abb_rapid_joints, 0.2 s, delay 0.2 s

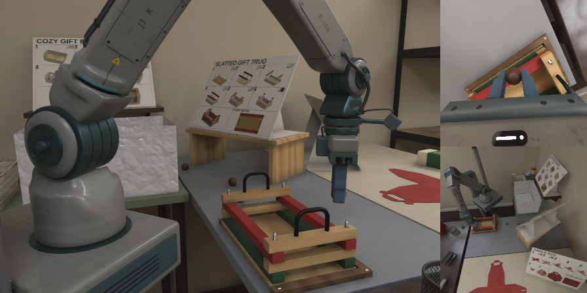R joints 81 33 39 109 -28 48 -133, 363 -370 121, 0 0 -100, -96 -28 0, 27. Torso joints 605. Base. Camera -311 -479 350, 86 47 -20, 48 -88 -2
MoveAbsJ [81.0,33.5,39.3,108.8,-28.2,47.8,-133.0], vmax, fine, tool0;
g_MoveTo 27.0;
Set_torso [604.5];
Set_base [0.0,0.0,0.0];

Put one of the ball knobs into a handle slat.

MoveAbsJ [95.3,31.3,45.5,113.4,-30.0,47.6,-154.7], vmax, fine, tool0;
g_MoveTo 17.0;
